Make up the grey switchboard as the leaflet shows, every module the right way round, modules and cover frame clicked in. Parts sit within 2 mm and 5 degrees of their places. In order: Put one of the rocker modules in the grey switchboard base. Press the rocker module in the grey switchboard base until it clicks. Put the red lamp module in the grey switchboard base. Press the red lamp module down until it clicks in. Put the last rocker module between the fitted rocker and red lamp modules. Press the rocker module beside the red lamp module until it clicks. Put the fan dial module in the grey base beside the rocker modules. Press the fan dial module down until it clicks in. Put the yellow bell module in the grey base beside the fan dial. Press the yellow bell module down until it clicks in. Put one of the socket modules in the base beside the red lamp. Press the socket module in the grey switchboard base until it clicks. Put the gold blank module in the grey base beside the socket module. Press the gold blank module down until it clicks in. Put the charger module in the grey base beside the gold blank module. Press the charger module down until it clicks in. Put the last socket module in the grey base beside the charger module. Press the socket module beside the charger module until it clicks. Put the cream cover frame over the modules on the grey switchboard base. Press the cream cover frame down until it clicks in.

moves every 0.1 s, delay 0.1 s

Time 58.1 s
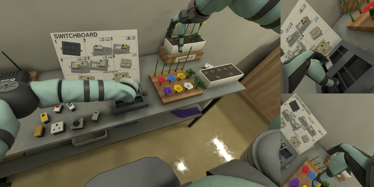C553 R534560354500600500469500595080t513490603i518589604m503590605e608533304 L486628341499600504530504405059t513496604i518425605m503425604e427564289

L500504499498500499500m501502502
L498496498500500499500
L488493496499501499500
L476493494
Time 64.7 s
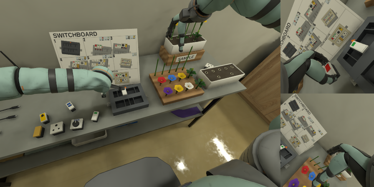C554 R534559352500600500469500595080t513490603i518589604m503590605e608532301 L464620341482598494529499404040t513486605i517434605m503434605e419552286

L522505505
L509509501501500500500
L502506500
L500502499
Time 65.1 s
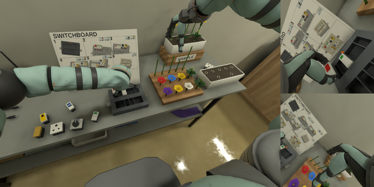C554 R534560353500600500469500595080t513490603i518589604m503590605e608532302 L473623344481598494530500405040t512486604i517434605m503434605e426555288

hold
L500499499
hold
hold
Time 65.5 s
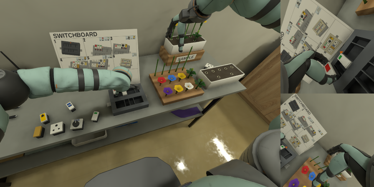C554 R534560353500600500469500595080t513490603i518589604m503590605e608532302 L473624344482598494530500405040t512486604i517434605m503434605e427555288

hold
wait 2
L498498498
Lt502479496m500508498
hold
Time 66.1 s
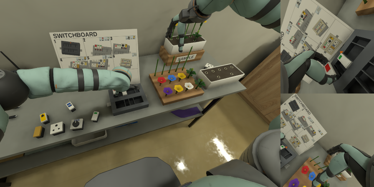C554 R534560353500600500469500595080t513490603i518589604m503590605e608532302 L473624344482598494530500405040t512486604i517434605m503434605e426555288

hold
hold
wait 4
L499500499500499500500
L499502499
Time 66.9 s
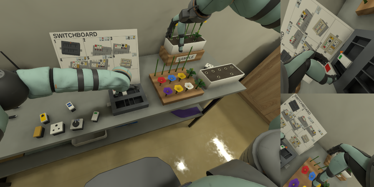C554 R534560353500600500469500595080t513490603i518589604m503590605e608532302 L473624344482598494530500405040t512487605i517435605m503434605e426555288

L500502499501499500500
L502501500
L502501499501499498500
L499501498502500494500
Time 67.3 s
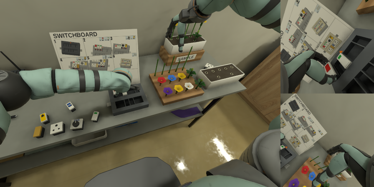C554 R534560353500600500469500595080t513490603i518589604m503590605e608532302 L473625344482598495531501405040t512487605i517435605m503434605e427557288

L496502498503500491500
L494503498503500490500
L495504497502500491500
L497504497502500494500
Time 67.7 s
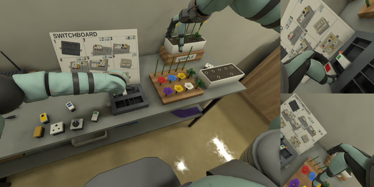C554 R534560353500600500469500595080t513490603i518589604m503590605e608532302 L473627344493600498532500405040t512487605i517435605m503434605e421558286

L499505498
L500505499
L499503499
hold
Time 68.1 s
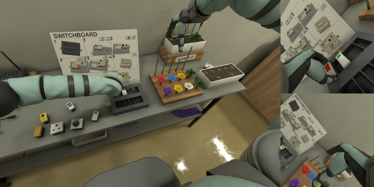C554 R534560353500600500469500595080t513490603i518589604m503590605e608532302 L472629344498600500532500405040t512487605i517435605m503434605e419560285

hold
L499499499t502481496i500512498m500506498
Lt501491499i500505499m500503499
Lt499500500i500499500m500500501
Lt500501500m500499500
Lt500501500i500498500m500498500
L499497498t500502500i500498500m500498500
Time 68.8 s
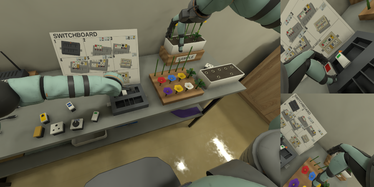C554 R534560353500600500469500595080t513490603i518589604m503590605e608532302 L472629344498600500532500405044t512489605i517433605m503433605e419560285

L500490497t500503500i500496500m500496500
L501484496t500508500i500493500m500493500
L502488491500500499500t500506500
L503495484
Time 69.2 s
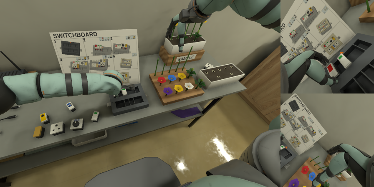C554 R534560353500600500469500595080t513490603i518589604m503590605e608532302 L473625343498600500532500405054t512494605i517427605m503427605e418558285

L504498481
L504500482500501499500e498497500
L503503488
L501506495
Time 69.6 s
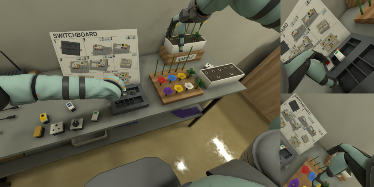C554 R534560353500600500469500595080t513490603i518589604m503590605e608532302 L475625335500600500531500405058t512496605i517425605m503425605e416557285

L500509498
L500512499m501501501
L499515498i501500500
L500517498i501501500m501503502
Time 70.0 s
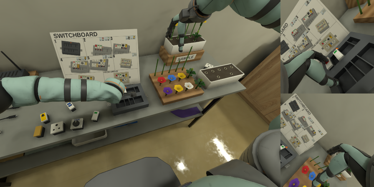C554 R534560353500600500469500595080t513490603i518589604m503590605e608532303 L475628336499600502531502405060t512496605i517425605m503424604e417559286

L500513499
Li501501501
Lm502503502
hold
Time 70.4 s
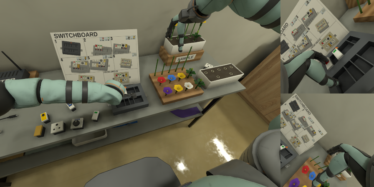C553 R534560353500600500469500595080t513490603i518589604m503590605e608532304 L474628337499600504531504405059t512496605i517425605m503424604e417560286

L500511498
L500504498497500499500m502503503
L498496498499500500500
L493494492499502500500
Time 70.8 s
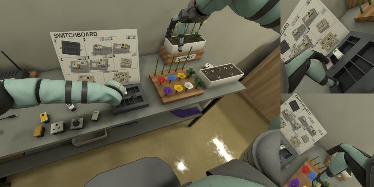C554 R534560353500600500469500595080t513490603i518589604m503590605e608532303 L474627336498600505531505405058t512496605i518426606m504425606e417559285

L486494483499504499500m500502500
L476493474498509499500m499499499
L469493467497515499500i499499500m499498499
L467494466497518499500m499498499e455488471
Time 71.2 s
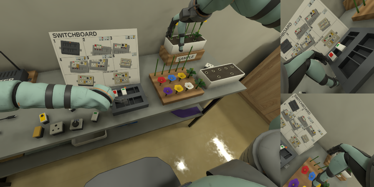C554 R534559352500600500469500595080t513490603i518589604m503590605e608532301 L467625327499600503521503402057t512496605i518426606m504427606e407557281

L468495467497518500500e458487468
L472496472498515500500e466489470
L478498477499511500500
L486502485499506500500
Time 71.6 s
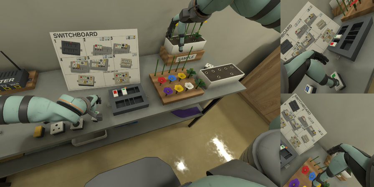C554 R534559353500600500469500595080t513490603i518589604m503590605e608532302 L453623313500600501495501400058t512496605i517425606m503426606e387551265

L494505493499502500500
L498504497
L499502499
hold
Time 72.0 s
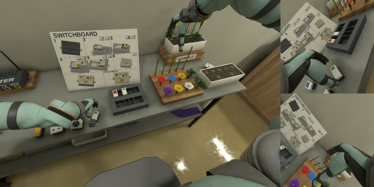C554 R534559353500600500469500595080t513490603i518589604m503590605e608532302 L452625312500600500493500400058t512496605i517425606m503426606e385552263

hold
hold
L500504499
L501509499500500501500
L501512499
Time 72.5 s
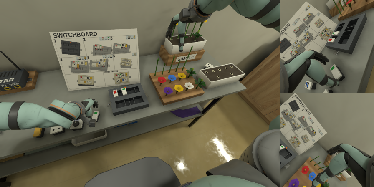C554 R534559353500600500469500595080t513490603i518589604m503590605e608532302 L451626312500600500493500400058t512496605i517425606m503425606e386553263

L500513499t500498500m500503500
L500511499t500496500i500503500
L500507499
hold
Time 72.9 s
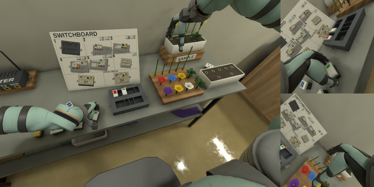C554 R534559353500600500469500595080t513490603i518589604m503590605e608532302 L452632312500600500493500400056t512495605i517426606m503428606e386557264

Lt500498500i500499500m500502500
Lt501492499i500503499m500504499
Lt500497500m500505500
Lt500496500i500504500m500505500
